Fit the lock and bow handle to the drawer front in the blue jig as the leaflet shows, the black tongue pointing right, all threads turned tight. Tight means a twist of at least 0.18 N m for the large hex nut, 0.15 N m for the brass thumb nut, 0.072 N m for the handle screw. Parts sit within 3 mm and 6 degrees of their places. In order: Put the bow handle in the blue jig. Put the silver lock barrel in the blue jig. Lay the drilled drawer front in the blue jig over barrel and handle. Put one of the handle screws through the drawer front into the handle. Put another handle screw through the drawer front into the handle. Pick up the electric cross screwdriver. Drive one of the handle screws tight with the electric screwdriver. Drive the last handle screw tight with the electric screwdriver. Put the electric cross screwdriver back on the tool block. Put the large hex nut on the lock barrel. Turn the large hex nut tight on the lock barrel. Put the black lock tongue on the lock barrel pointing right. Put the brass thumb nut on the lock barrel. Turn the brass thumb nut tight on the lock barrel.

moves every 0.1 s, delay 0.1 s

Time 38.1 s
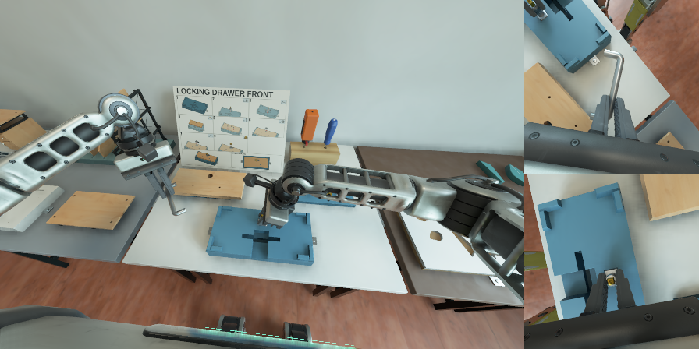C549 R500620308466594503509500600014e588563286 L438597315518594471415500447010e387557273

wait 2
R501499500
R501495500
hold
R501497500
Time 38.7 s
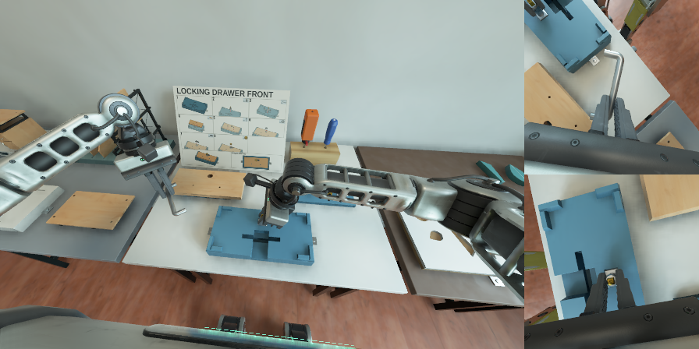C549 R500619308466594503509500600014e588563286 L438597315518594471415500447010e387557273

hold
hold
R500501500
R500503500
R500504500
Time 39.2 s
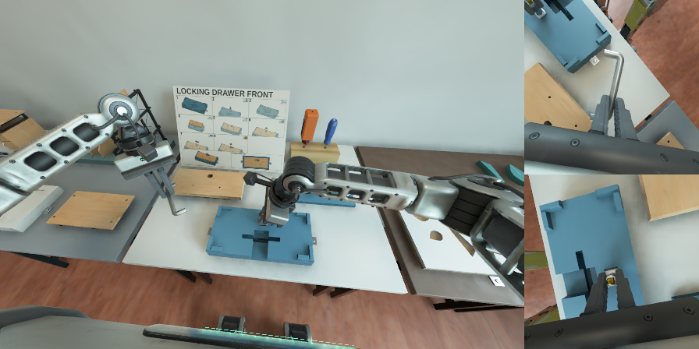C549 R500619308466594503509500600014e588562286 L438597315518594471415500447010e387557273

R500503500
R500505500
R500506500
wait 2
R498504499
R497502498
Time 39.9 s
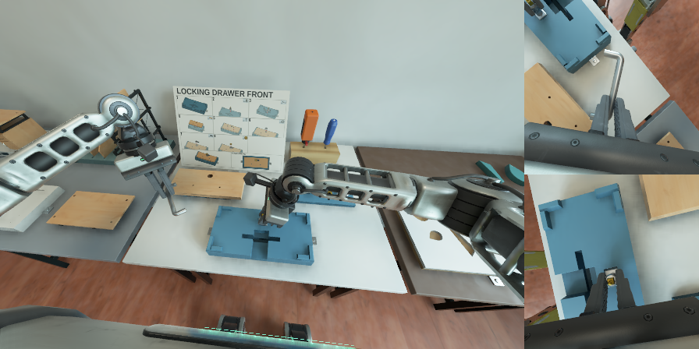C549 R500619309466594503509500600014e588563286 L438597315518594471415500447010e387558273

R498501497
R500501497
R502500498
R503500498
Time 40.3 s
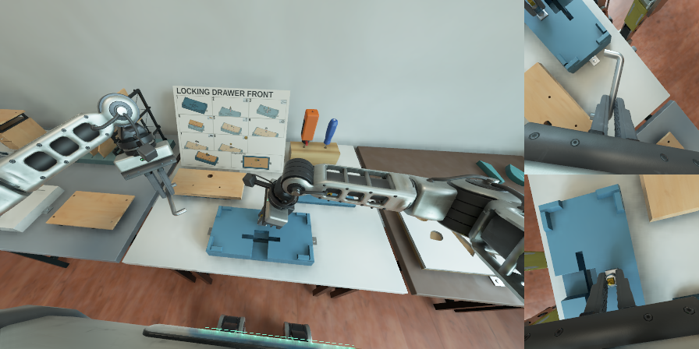C549 R500619308466594504509499600014e588563286 L438597315518594471415500447010e387557273

R503500499
R504500500
R504500501
R503500502
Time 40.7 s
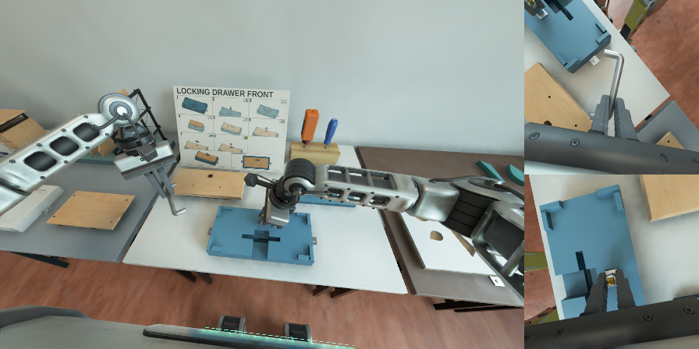C549 R500619308465594503509500600014e589563286 L438597315518594471415500447010e387557273

R502500503
hold
R500500502
R499500502
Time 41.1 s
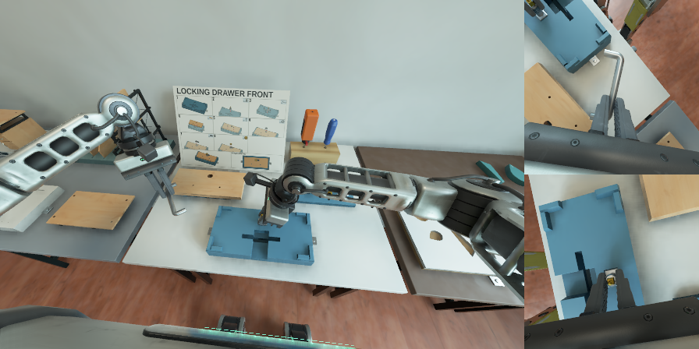C549 R500619308465594502509501600014e588563286 L438597315518594471415500447010e387557273

R499500501
R499500500
R499499499
R500499498
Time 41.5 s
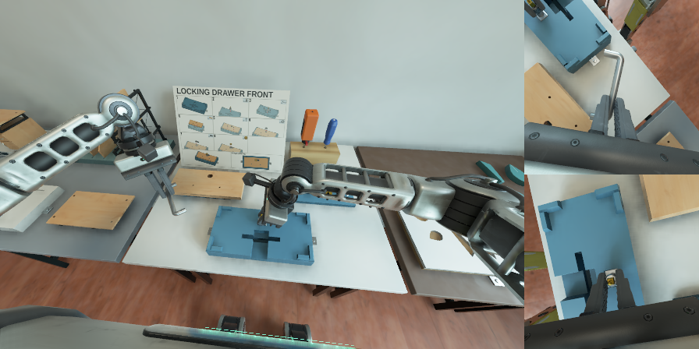C549 R500619308466594503509500600014e587563286 L438597315518594471415500447010e387557273

R501500499
R502501500
R502503501
R501504500
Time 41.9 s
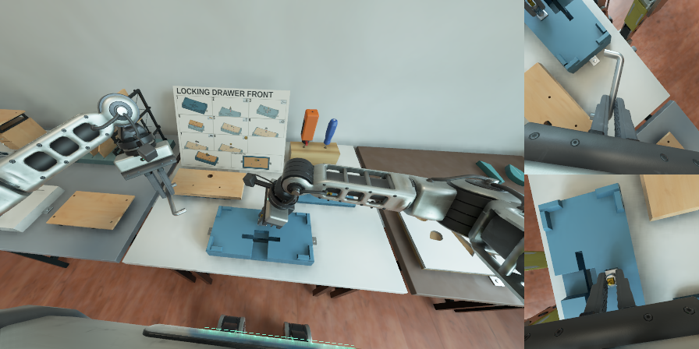C549 R500620308466594503509500600014e588563286 L438597315518594471415500447010e387557273

R501503500
hold
hold
R501499500
R501495500
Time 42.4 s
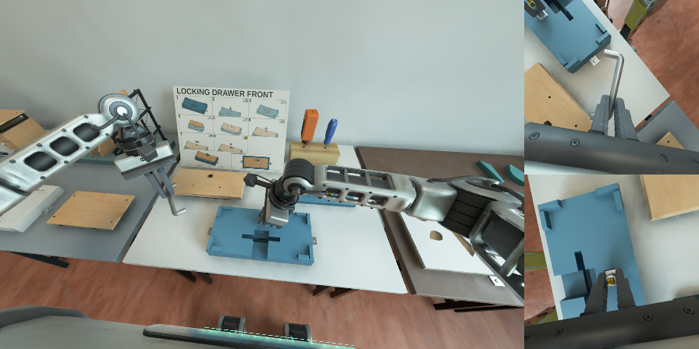C549 R500620308465594503509500600014e588563286 L438597315518594471415500447010e387557273

hold
hold
hold
hold
R499499499500500503500
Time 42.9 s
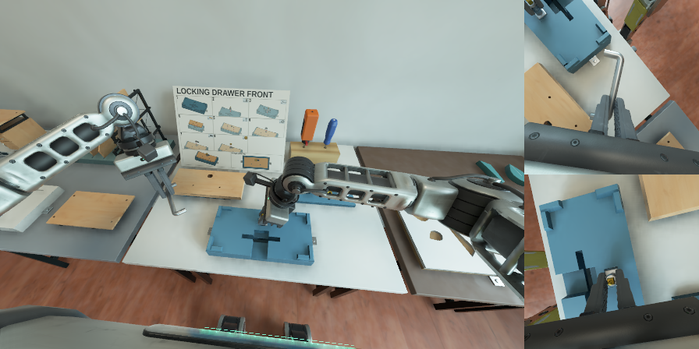C549 R500619308466594503509500600014e588563286 L438597315518594471415500447010e387557273

R499499499501500505500
R500501500
R500503500
R500504500
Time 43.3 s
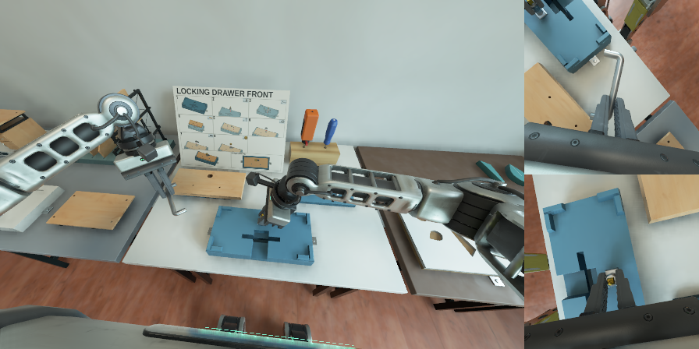C549 R500618308462592504509500600014e590563285 L438597315518594471415500447010e387557273

R500503500
R500502500
hold
hold
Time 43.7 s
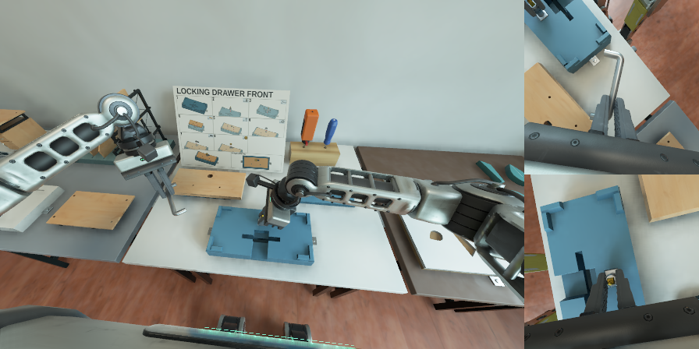C549 R500620308462592504509500600014e590564285 L438597315518594471415500447010e387557273

R500500500500500500522
hold
hold
hold
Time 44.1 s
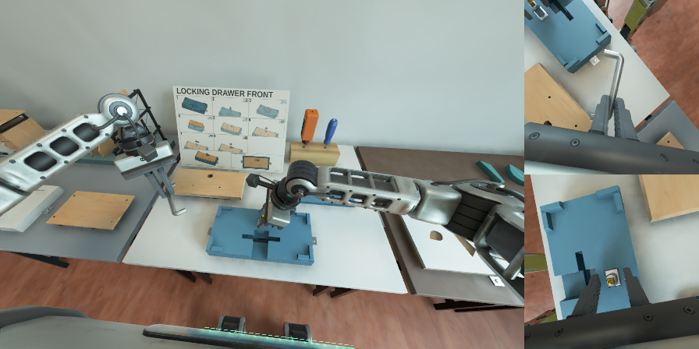C549 R500620308462592504509500600036e590564285 L438597315518594471415500447010e387557273

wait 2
R508480499 L520497500503502490500e497495499
R516461498499501501500 L540494499506503480500e496497496
R516455499495506501500 L549491498508503476500
R511460500491513500494 L550491498508504475500
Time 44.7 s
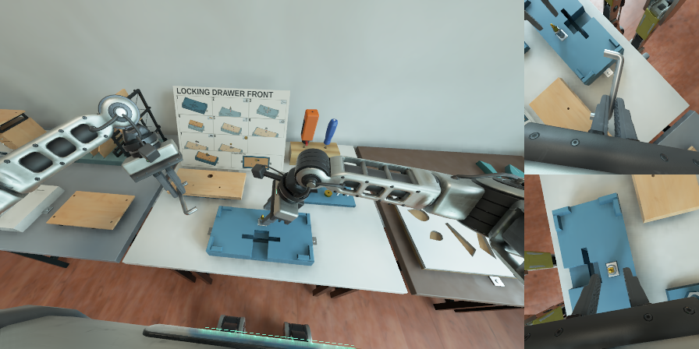C549 R504609308461592503511501599036e593560284 L449595315534591475415518450010e386557273

R505463502486520500500 L549491499510503476500
R502465502483525500500 L548490499511502476500
R501466502482527500500 L549489498511502476500
R501467502482527499500 L548490499512502477500
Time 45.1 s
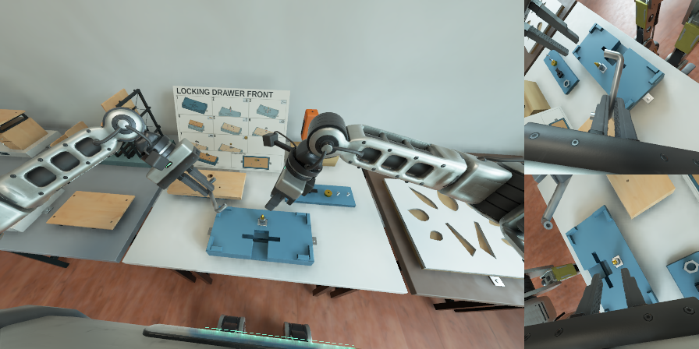C549 R506593308461592496541521589030e595554286 L470591315563576486426553459010e387562270

R502467503481527498500e497483508 L547490499513501477500
R502467502481527497500 L547489499514500478500
R501467502482527496500 L546488499514499478500
R500470502483524496500 L543489499513499480500
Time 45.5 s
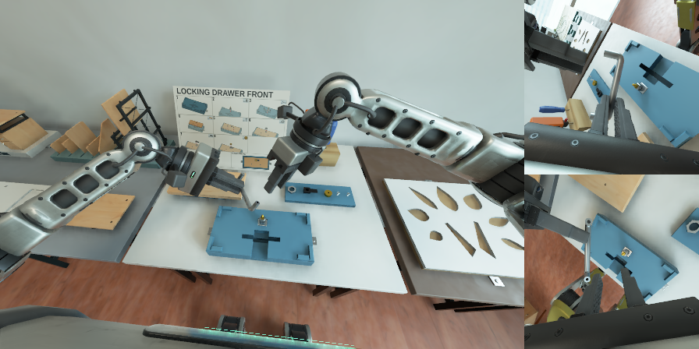C549 R507578310461591486575541553030e593545290 L493586314587550499451584476010e394574266

R500481502489515498500 L526493499508499487500
R500493501 L509497499
L501500500
R500500500500500500500
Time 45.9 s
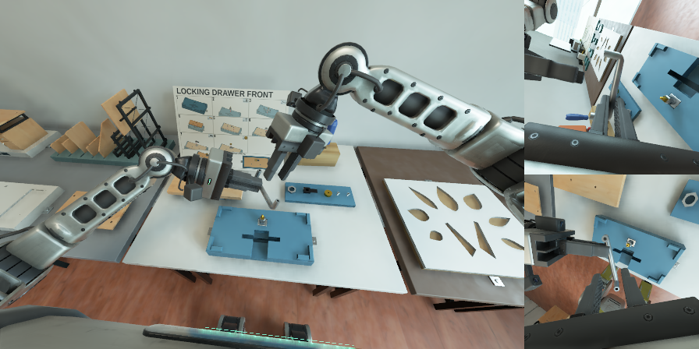C549 R507572310460590482582544538030e592543292 L499584314592540503461590482010e397578264

hold
R500502500
R496511498
R492520496
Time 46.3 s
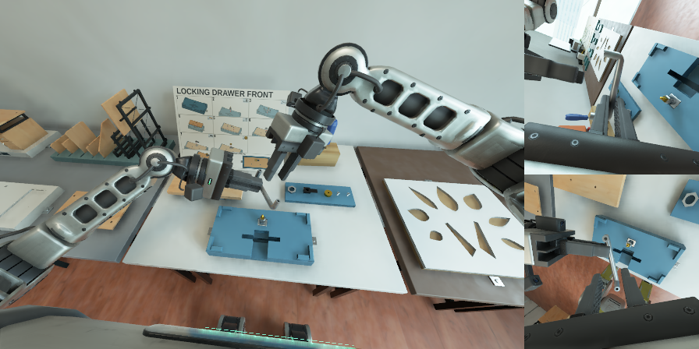C549 R507573310460590482582544538030e592543291 L500585314592540503461590482010e397579264

R491522495
R492520495
R493516496
R495512497
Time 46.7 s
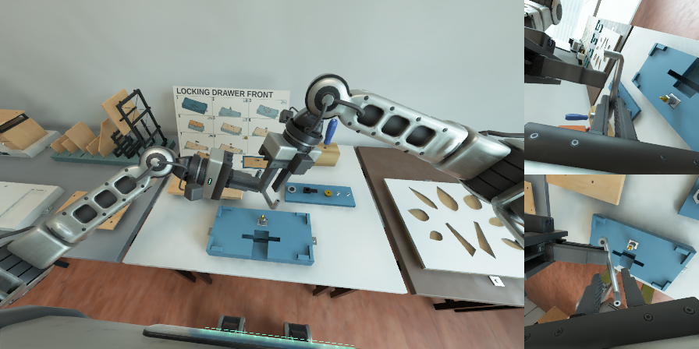C549 R503582308460590482582544538030e591548291 L499585314592540503461590482010e397578264

R497508499
R497505499
hold
hold
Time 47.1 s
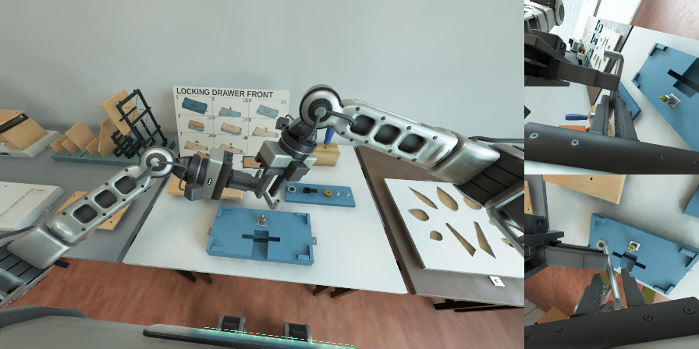C549 R502585307460590482582544538030e590550291 L499585314592540503461590482010e397578264

R500500500500500500470
hold
hold
hold
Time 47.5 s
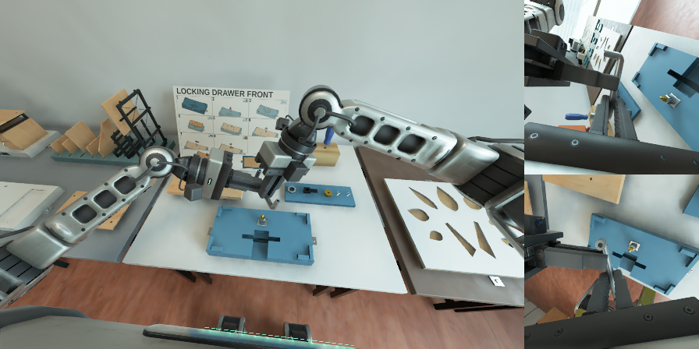C549 R502585307460590482582544537010e590550291 L499585314592540504461590482010e397578264

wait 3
R500500500500499500500
hold
R499499500
L500499500500501500500
hold
hold
L501501500500501500524
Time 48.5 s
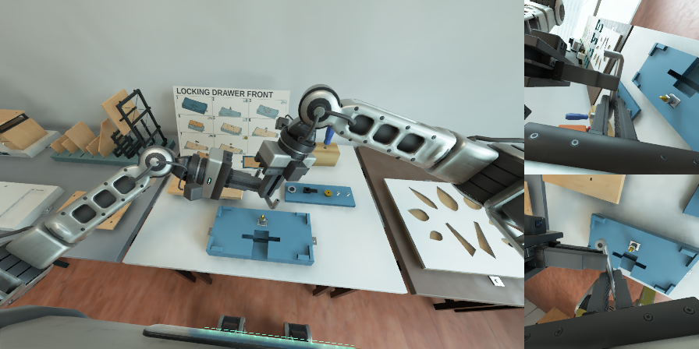C549 R502585307460590482582544537010e589549291 L499584314592540503461590482010e397578264

hold
hold
hold
L497499499
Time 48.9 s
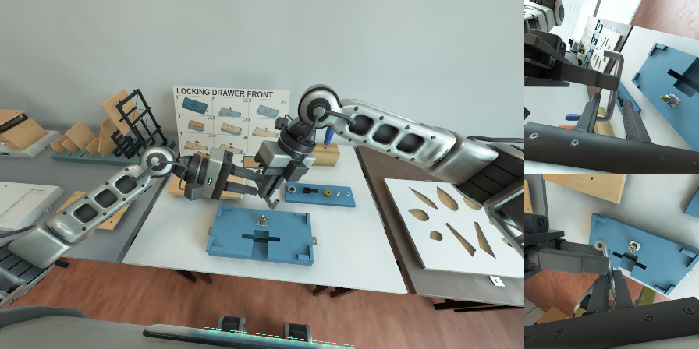C549 R502585307460590482582544538010e589549291 L499585314592540503461590482034e398578264

L484493499
L470487499
R500500500 L463484499
L466485498
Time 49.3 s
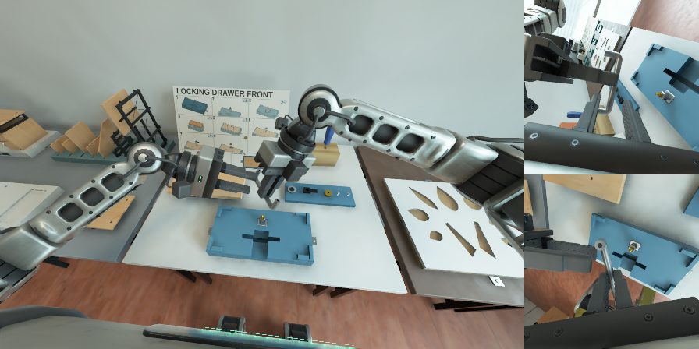C549 R502585307460590482582544538010e589550291 L493582314592540503461590482034e393575262

L479490499
hold
hold
hold
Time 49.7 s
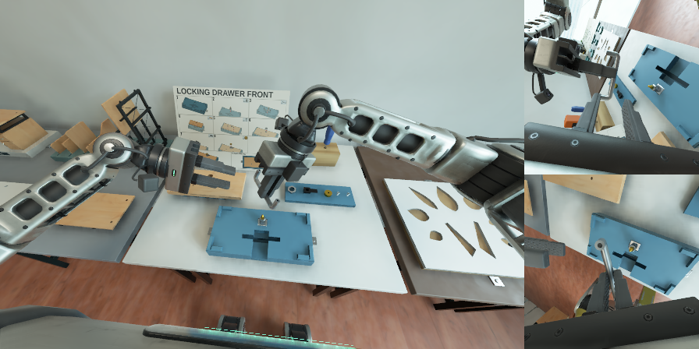C549 R502585307460590482582544538010e589550291 L483577313592540503461590482034e387570258

R500514495506489497500 L494503504490491504500
R500527491512479494500 L488505508480482508500
R499533488514474493500 L486505510475478510500
R499533489513473493500 L486504509475478510500
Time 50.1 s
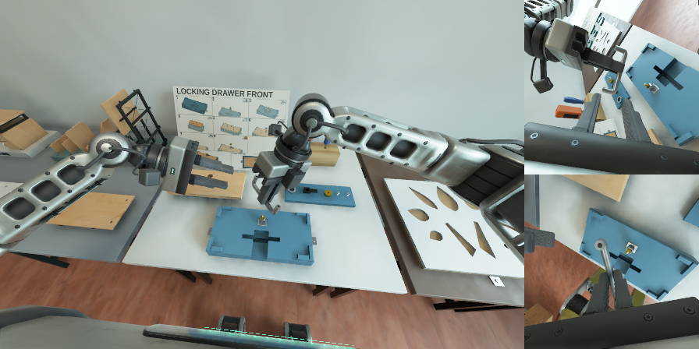C549 R502591305467593484576536553010e588550292 L481579315588546508459584464034e385566258

R500533490512473493500 L486505509475478510500
R500532490511473493500 L486506508475477509500
R500532489510473492500 L485505509476476508500
R500532489509473491500 L485504509478474507500
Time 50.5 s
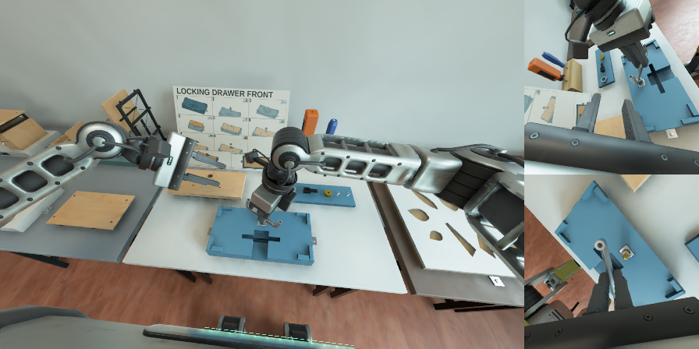C549 R502605301482598491551517584010e582553293 L475581319577562515468558425034e382559261

R500532490508472490500 L485504510480472507500
R500529491507474491500 L486504509482471506500
R500518495504484494500 L485505509483470506500
L485504508483470506500
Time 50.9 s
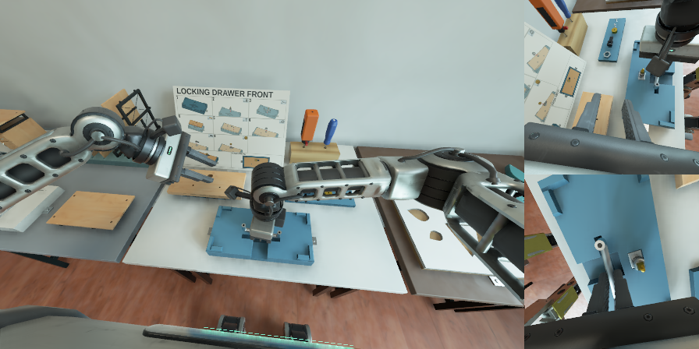C549 R502619296498600499514501599010e574555295 L469582323562575522498530405034e382556264

R500500500 L486504508483470505500
L485504509485469505500
L484504509488468504500
L485503509490467503500
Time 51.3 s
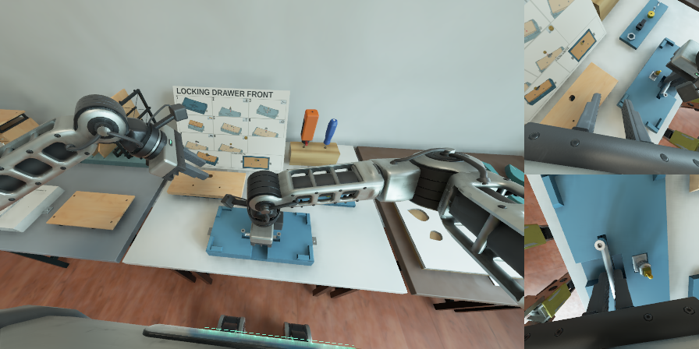C549 R502620296500600500510500600010e573555295 L462584326544585527539509408034e384556268

L485503509492466503500
L485503509492466504500
L484503508492466504500
L485502507493469503500
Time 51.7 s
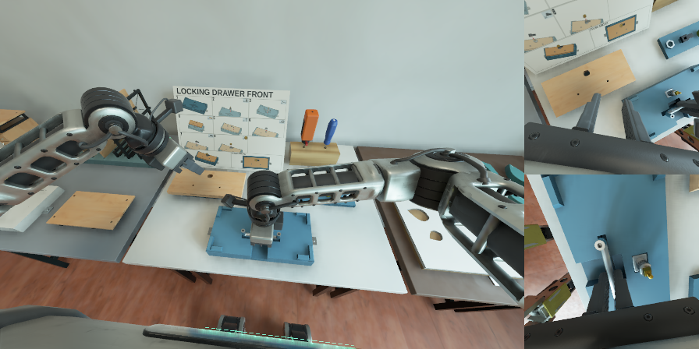C549 R502620296500600500510500600010e573555295 L455586331522592533582501442034e388558273

L491502504496480502500
L497501501
hold
hold
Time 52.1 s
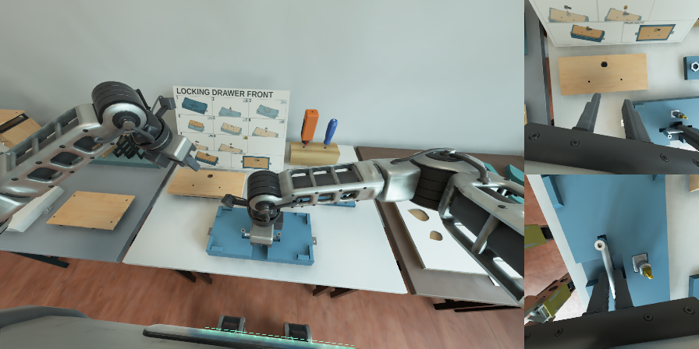C549 R502620296500600500510500600010e573555295 L451586332512594532593501463034e389559275

R500502500500499500500
R500505500500499501500
R500506500
R500505500
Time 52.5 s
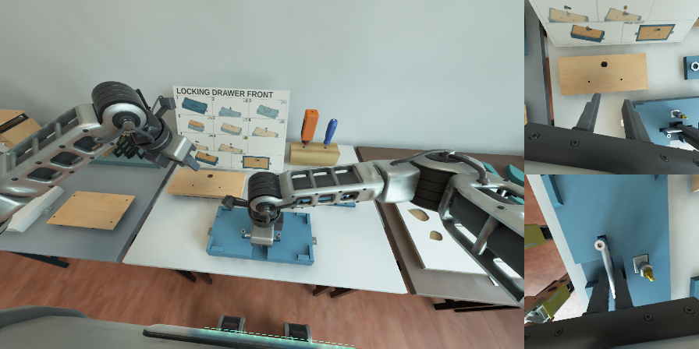C549 R502622296499600500509500600010e573556295 L452586332512594532593501463034e389559275

R500505500
R499505500
R500505500
R500505500
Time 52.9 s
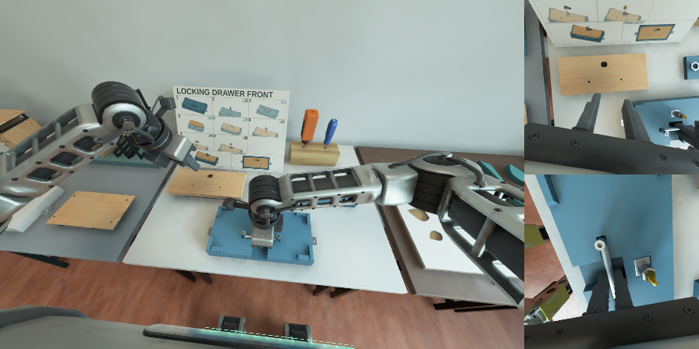C549 R501624296499600500509500600010e573557295 L452586332512594532593501463034e389559275

R500506500
R500506500
R500506500
R500505500
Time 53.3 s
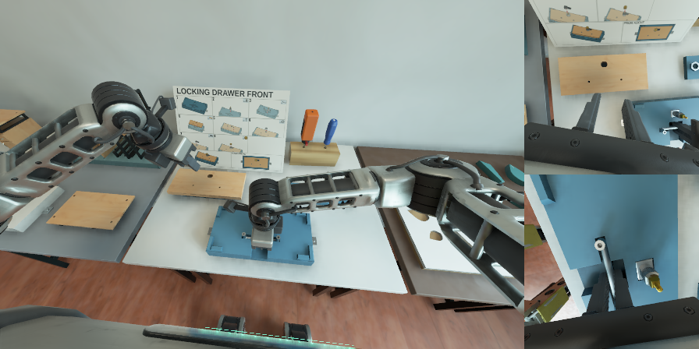C549 R502626296499600500509500600010e573558294 L452586332512594532593501463034e389559275

R500503499
hold
R500500500
hold
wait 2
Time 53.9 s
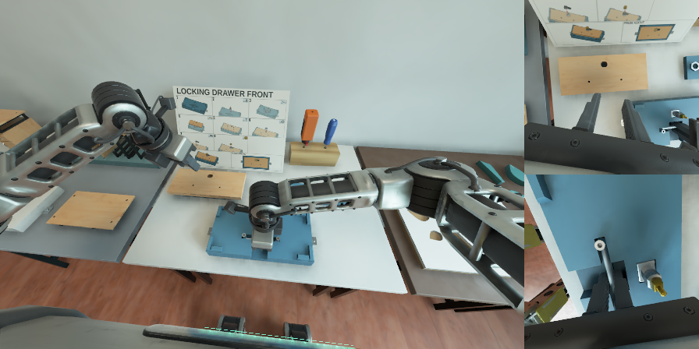C549 R502628296499600500509500600010e573559294 L452586332512594532593501463034e389559275

R500500500500500500510
R500500500500500500508
hold
hold
hold
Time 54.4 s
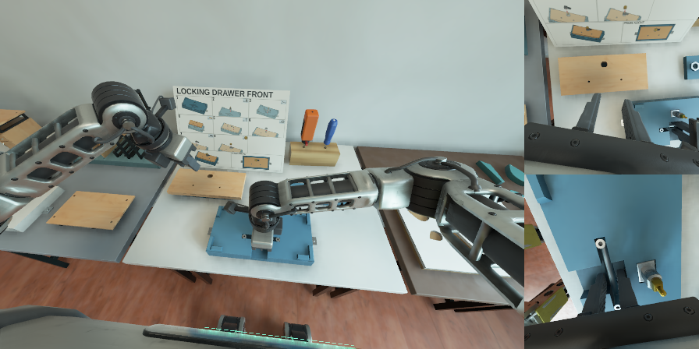C549 R501628296499600500509500600018e573559294 L452586332512594532593501463034e389559275

hold
R500490500
R500474500
R500463500
